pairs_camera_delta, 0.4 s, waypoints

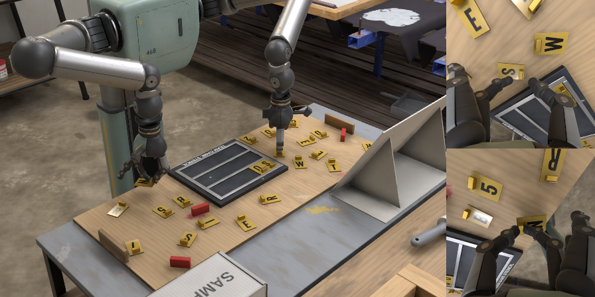R -202 83 1664, -2 85 52, -96 -17 24, 3, tips 0 -10 144, 23 87 140, 0 11 146, -23 88 140. L 176 -12 1833, 3 83 56, -5 56 -83, 26, tips 0 23 145, 23 -96 135, 0 -21 147, -23 -101 131. Base. Camera 987, -3 -86 -51

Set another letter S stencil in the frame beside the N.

R: position x=+62 y=-21 z=-1 rotation rx=+0.2 ry=+5.8 rz=+3.4 grip=-3 thumb thumb_x=+0 thumb_y=+19 thumb_z=-10 index index_x=+0 index_y=-8 index_z=+4 middle middle_x=+0 middle_y=-30 middle_z=-17 ring ring_x=+0 ring_y=-8 ring_z=+4 | L: position x=+0 y=+0 z=+0 thumb thumb_x=+0 thumb_y=+0 thumb_z=+0 index index_x=+0 index_y=-4 index_z=-4 middle middle_x=+0 middle_y=+0 middle_z=+0 ring ring_x=+0 ring_y=-2 ring_z=-2 | base forward=+0 left=+0 turn_left=+0.0
